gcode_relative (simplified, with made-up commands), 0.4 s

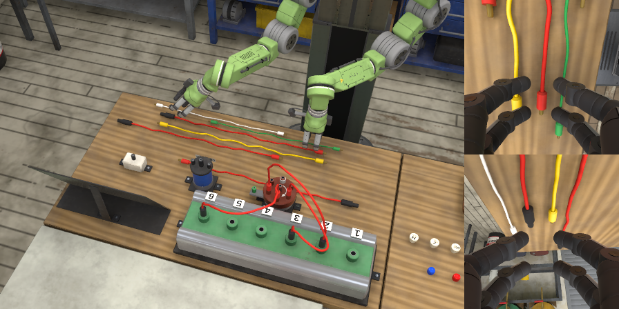R 409 -502 922, 1 -66 -75, 100 -2 3, 25, tips 19 -20 146, 18 20 146, -18 20 147, -18 -20 147. L 401 -31 877, 0 0 -100, -100 0 0, 22, tips 18 19 147, 18 -19 147, -18 -19 147, -18 19 147. Base. Camera 1533 69 2252, -58 -20 -79, -29 96 -2

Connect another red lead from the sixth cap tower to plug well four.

T1 G91 G1 X-16.4 Y-7.1 Z-29.3 A-2.5 B1.5 C0.6 S24.9
